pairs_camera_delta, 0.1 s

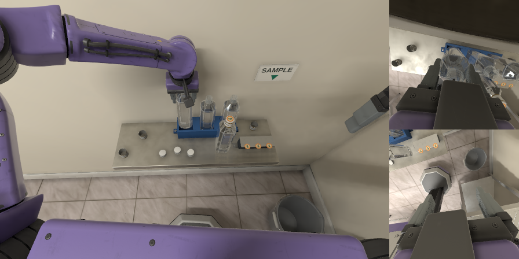R 377 -8 362, 0 52 85, 100 4 -3, 94. L -38 -111 625, -1 32 95, 100 -4 3, 56. Base. Head 3 59. Camera 706, 0 -52 -85

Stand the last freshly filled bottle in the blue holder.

R: position x=+0 y=+0 z=+0 | L: position x=+0 y=+9 z=+15 rotation rx=+0.1 ry=-0.2 rz=-0.2 grip=-6 | base forward=+0 left=+0 turn_left=+0.0 | head pan=-0.1 tilt=+0.0
